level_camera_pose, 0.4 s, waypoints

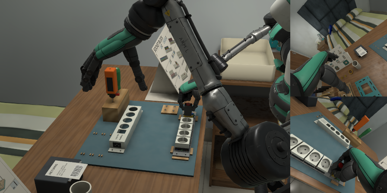R 153 685 1231, -1 100 0, -98 -1 21, 14, tips 15 27 124, 15 66 125, 6 45 63, -10 42 56, -22 42 51. L -72 313 678, 0 100 1, 98 1 -20, 96, tips 15 12 123, 21 -106 124, 4 -106 125, -13 -107 122, -28 -104 102. Base. Camera 775, -1 45 89, 100 3 0
R538671558499600500402499521014t500500500i500500500m500500500r500500500l500500500 L482578419500600501598501480096t500500500i500500500m500500500r500500500l500500500 B500500500

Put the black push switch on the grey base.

R538672558500600501402500521000t502519494i503482494l501500500
